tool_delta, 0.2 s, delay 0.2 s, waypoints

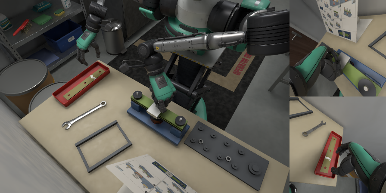R -274 589 669, 2 100 0, -75 1 -67, 54, tips 15 12 125, 24 81 125, 7 81 125, -10 40 66, -22 39 60. L 37 583 388, 1 100 0, -45 0 89, 5, tips 19 -33 106, 19 -60 108, 6 -46 62, -10 -43 56, -22 -42 51. Base. Camera 1542, -2 80 60, 100 3 0

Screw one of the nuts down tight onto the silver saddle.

R501500500500500500499t500501500i500500500m500500500r500500499l500500500 L503497500500500597495t501487494i502516491m500500500r500500500l501500500 B500500500
